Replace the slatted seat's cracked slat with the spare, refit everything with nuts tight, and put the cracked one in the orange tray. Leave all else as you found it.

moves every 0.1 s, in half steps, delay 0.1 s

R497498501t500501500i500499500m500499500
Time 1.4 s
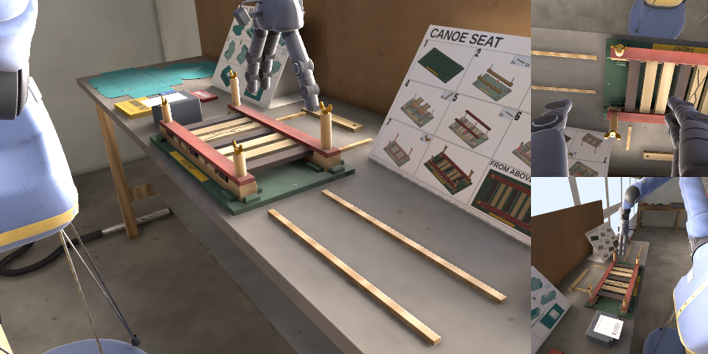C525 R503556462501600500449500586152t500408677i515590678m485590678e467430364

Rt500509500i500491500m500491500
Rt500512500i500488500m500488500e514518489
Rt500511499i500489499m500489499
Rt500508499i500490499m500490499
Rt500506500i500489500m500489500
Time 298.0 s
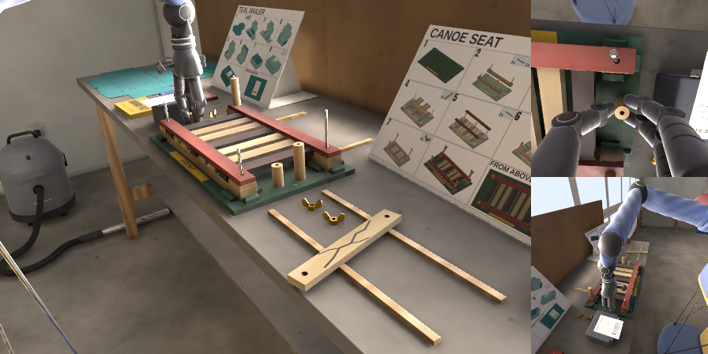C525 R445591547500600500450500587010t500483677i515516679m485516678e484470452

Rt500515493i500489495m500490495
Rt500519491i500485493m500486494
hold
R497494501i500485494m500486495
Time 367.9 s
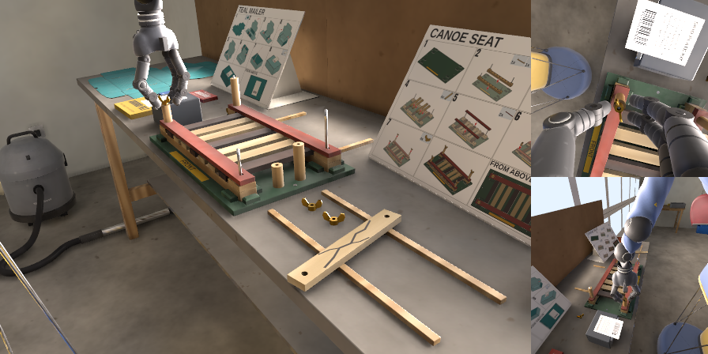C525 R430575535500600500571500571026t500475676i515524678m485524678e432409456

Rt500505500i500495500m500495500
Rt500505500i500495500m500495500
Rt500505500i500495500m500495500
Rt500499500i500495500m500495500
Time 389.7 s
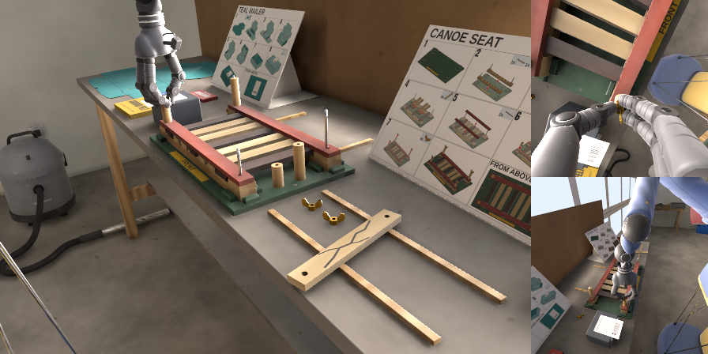C525 R430575535500600500422500438002t500485675i515506676m485513678e469437447

R497498503501602498500e525534498
R498498504499600497500i500491496m500481492
R498498504498598499500e522532501
R498498504500568500500
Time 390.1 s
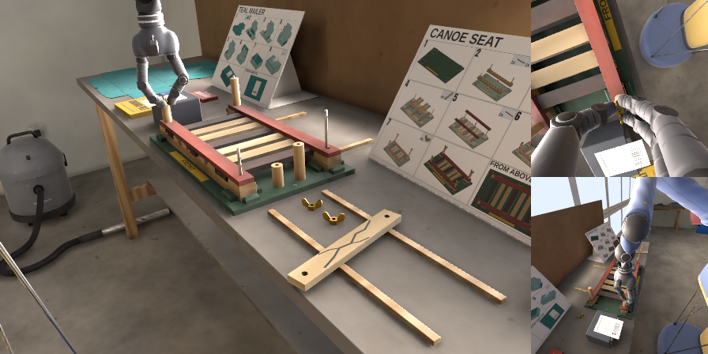C525 R430575535500600499400500505002t500484675i515505676m485514679e474443447

R500498504501532498500
hold
hold
R500498504t500513494i500494497m500482492
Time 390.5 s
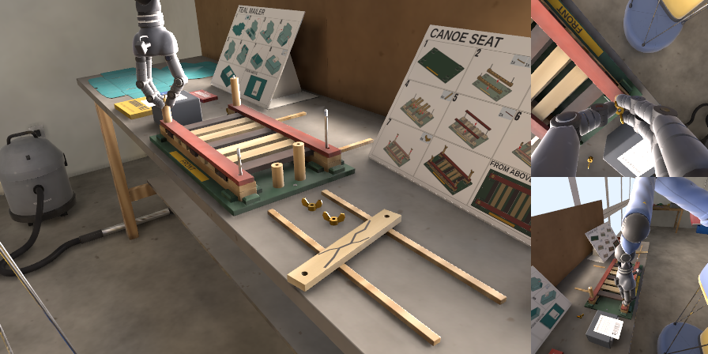C525 R430575535500600499404500527002t500484675i515504676m485515679e474444447

Rt500506498i500498499m500492497
Rt500499500i500501500m500501500
Rt500498500i500502500m500502500
Rt500497500i500503500m500502500
Rt500496500i500504501m500503500
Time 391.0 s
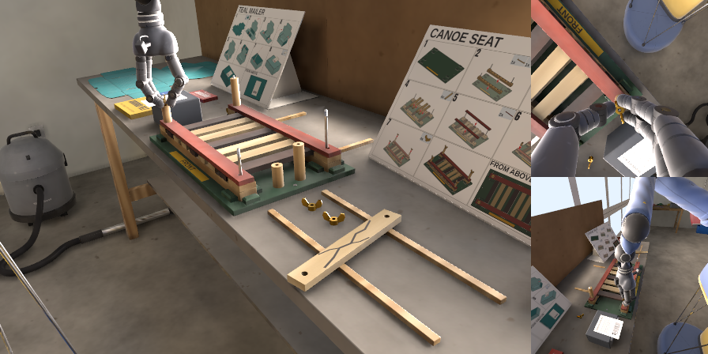C525 R430575535500600499404500527007t500482676i515505675m485518680e474444447

Rt500490501i500516502m500510499
R498494504t500492500i500520502
R498472506t500496501i500525503m500506499
R498450504t500499500i500514501m500501499
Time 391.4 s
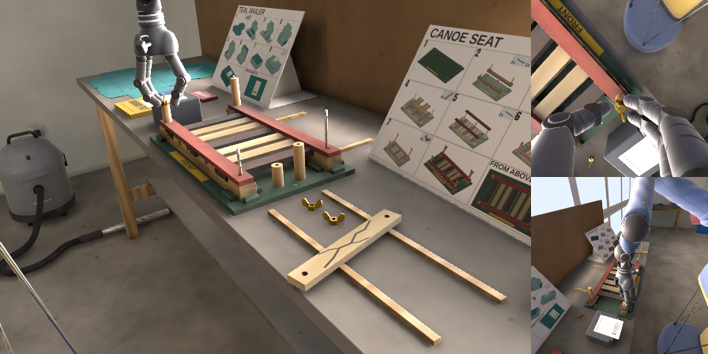C525 R430574536500600499404500527029t500473676i515523677m485527679e474443447

R504444511500504500500i500503501
R514454523500510500500i500497500m500499500
R530474548500518500500e488498517
R546494570500528500500i500498500e487514536
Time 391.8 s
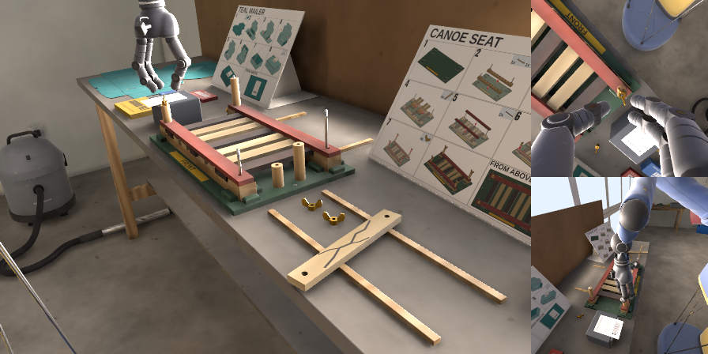C525 R433564540500600500406500534030t500473676i515526678m485526678e472439446

R560506589500536500500e487530551
R568512601501540498500e486542564
R570516604501542498500e481548570
R569516604501542498500e475548574
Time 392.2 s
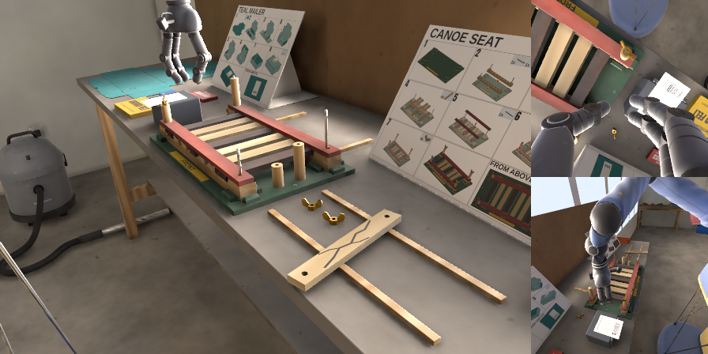C525 R447567560499600499419500558030t500473676i515526678m485526678e468446458

R570516604501544498500
R570516604502544496500
R564518595502540496500
R552518581502532496500
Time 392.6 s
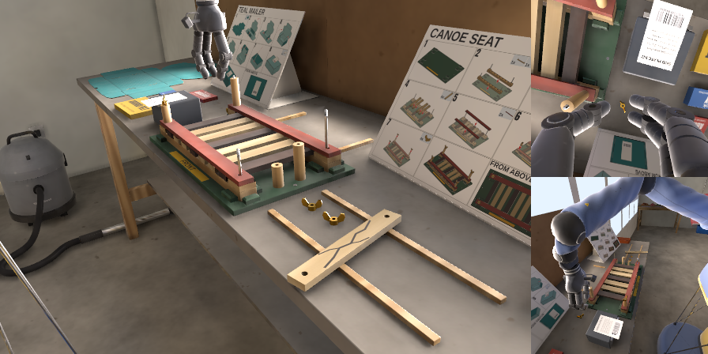C525 R462570581499600499440500580030t500473676i515525678m485526678e461458474

R535528554502522496500
R521544533502514496500
R510558513e499546522
R501566503e506542511
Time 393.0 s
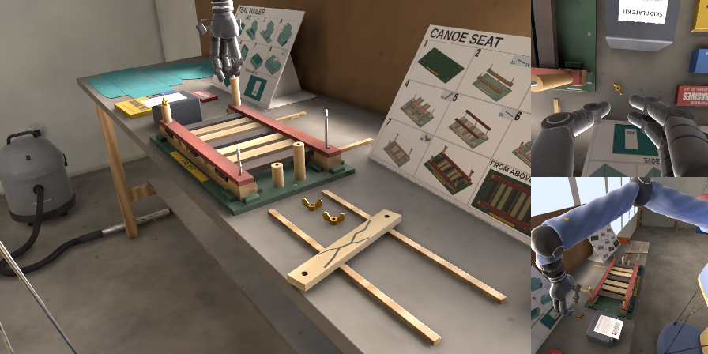C525 R468579590499600499450501587030t500473676i515526678m485526678e458467483

R499564497e510540507
R494554498
R496530498
hold
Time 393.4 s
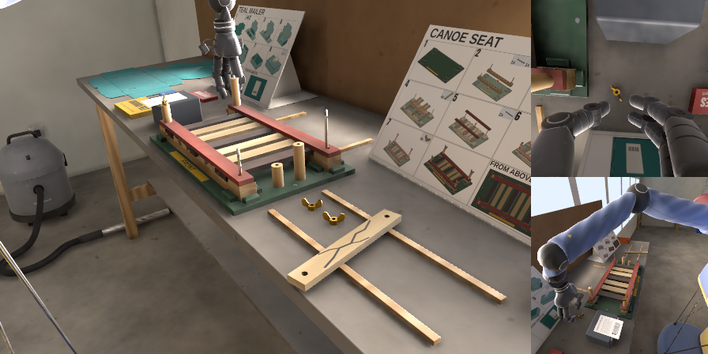C525 R467590590500600499450501587030t500473676i515525678m485526678e459473484

R499498497
hold
hold
hold
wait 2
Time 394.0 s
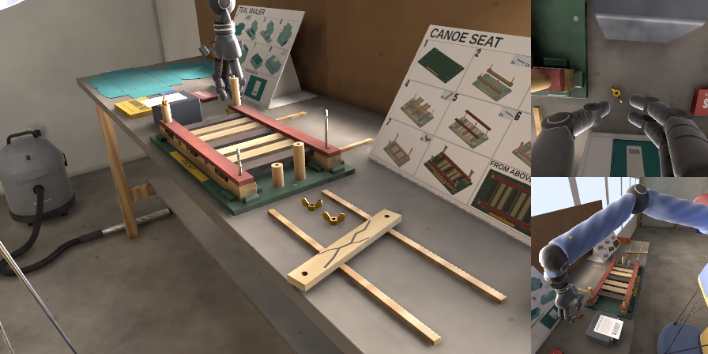C525 R468590589500600500450500587030t500473676i515525678m485526678e460473484

hold
R499498497
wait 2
R498496499
hold
R498500499500502500500t500503500i500496500m500496500
R500514500500512500500t500504500m500495500
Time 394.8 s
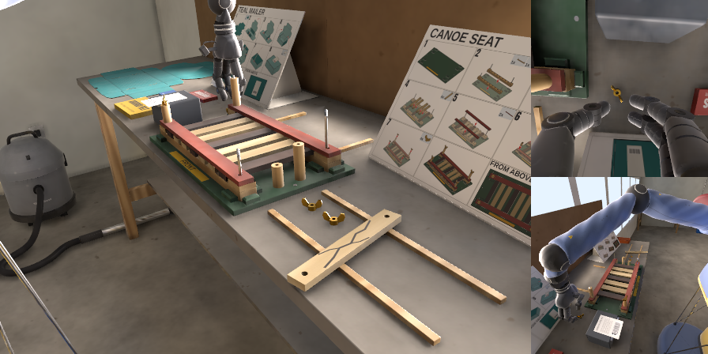C525 R468590589500600500450500587028t500474676i515525678m485525678e460473483

R501528503500522500500t500504500i500495500m500495500
R501536503500520500500t500504500i500495500m500495500
R497534501t500504500i500495500m500495500
R496522498t500504500i500495500m500495500
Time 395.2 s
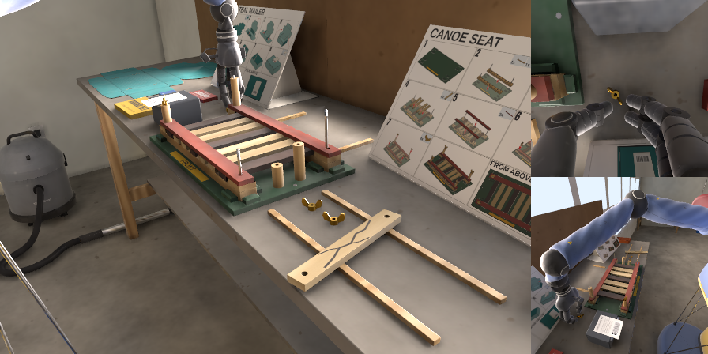C525 R468598590500600499461500592017t500479676i515519678m485519678e461480485

Rt500504500i500495500m500495500
Rt500504500i500495500m500495500
Rt500504500i500495500m500495500
R498502499500502500500t500504500i500495500m500495500
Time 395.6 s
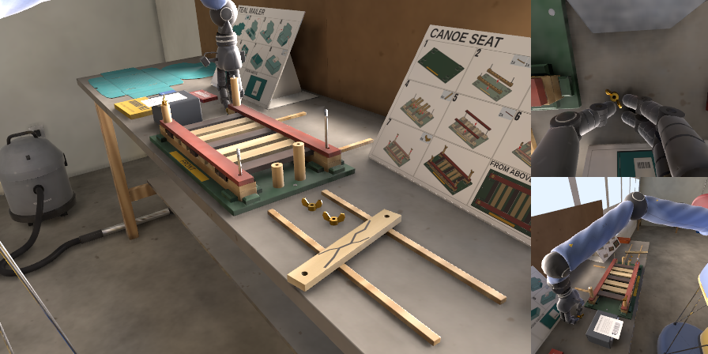C525 R468598590500600500461500592008t500483676i515514678m485514678e461480484

Rt500504500i500495500m500495500
Rt500504500i500495500m500495500
Rt500504500m500496500
Rt500504500
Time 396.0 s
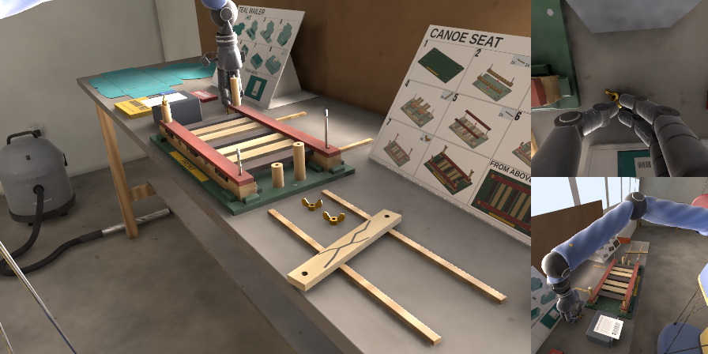C525 R468598590500600500462500592000t500488676i515508678m485509678e461480484

Rt500499500i500499500m500499500
Rt500506497i500494497m500495498
Rt500513494i500489495m500490495
Rt500517491i500486493m500487493
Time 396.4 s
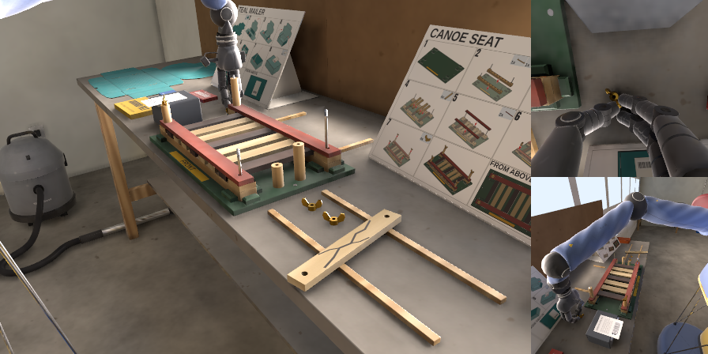C525 R468598590500600500462500592000t500491675i515506677m485504676e461480484

Rt500515493m500490495
Ri500486494
R499494497m500491496
R499474497
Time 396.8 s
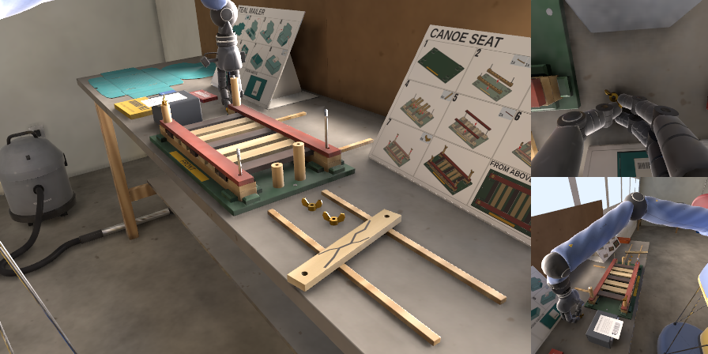C525 R468598590500600500462500592000t500492675i515506677m485503676e461480484

R499450497
R498432499e487462499
R498426499e485460500
R496428498500498500500e483462504
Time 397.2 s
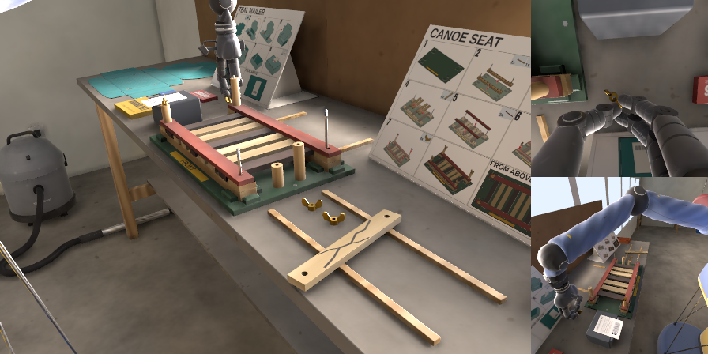C525 R468586590500600500462500592000t500492675i515506677m485503676e460472483

R499430497500494500500
R501440492500474500500
R503450484500452500500
R504460476500424500500
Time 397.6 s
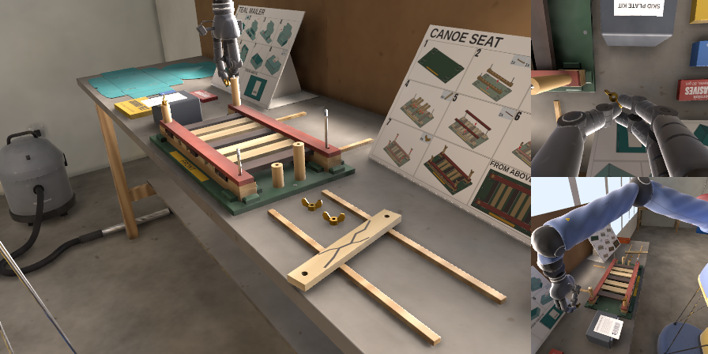C525 R469574588500600500445500584000t500492675i515506677m485503676e459463480

R505466467499402502500e487440479
R507468464499390502500
R508466462500386500500
R508466462500384500500
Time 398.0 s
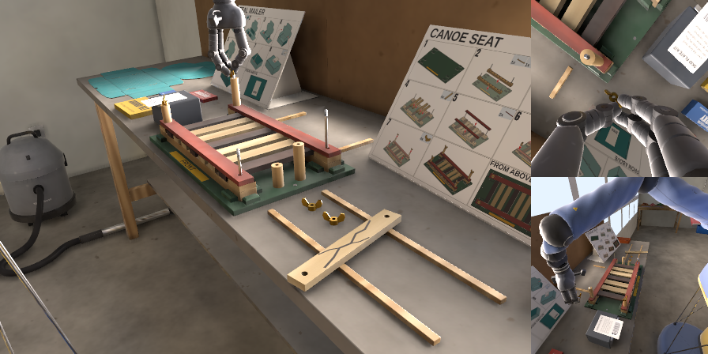C525 R470568581500600500403500523000t500492675i515506677m485502676e456449474

R508466462500384500500i500485493e474434476
R508468462499384502500e468434478
R507472464499386502500e467440479
R507478464499384502500e469446482
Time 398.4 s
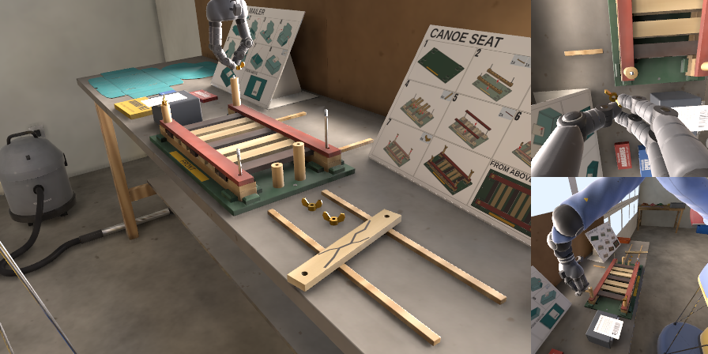C525 R472562574500600500412500453000t500492675i515506677m485502676e452437470

R507484464502384501500e468452484
R507488464502386501500e467454486
R506488461500386500500
R505488463500384500500
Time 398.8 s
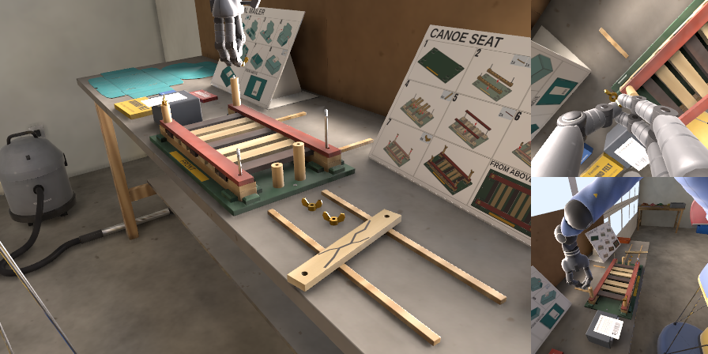C525 R474559566500600500486500401000t500492675i515506677m485502676e442423465

R507490464501386503500
R508490466501392503500e475476492
R505492467500400500500e492484488
R505490469500404500500e507490483
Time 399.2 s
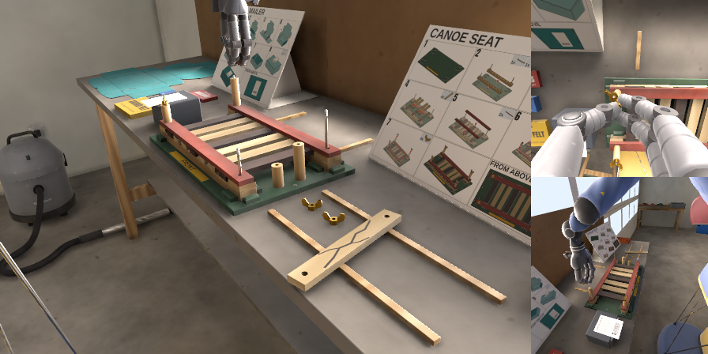C525 R476558559500600500553500415000t500492675i515506677m485502676e436417463

R505492469499404502500e513494480
R506492470501406503500e513494480
R504492471500406500500e511494481
R504488471500404500500e511492479
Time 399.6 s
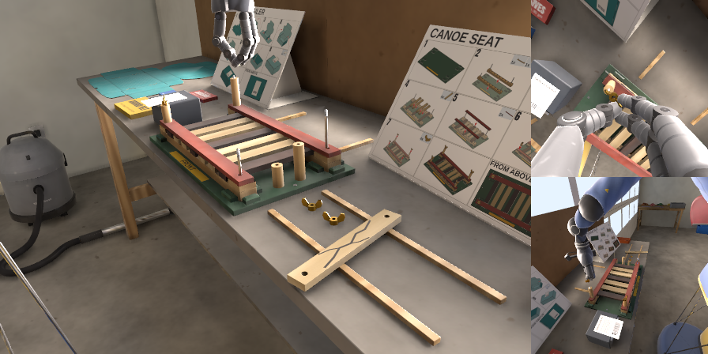C525 R477557553500600500595500468000t500492675i515506677m485502676e437414458

R503494473500412500500e513498484
R504502476500424500500e514502488
R503518484500446500500e518512499
R499530491500472500500e521520507
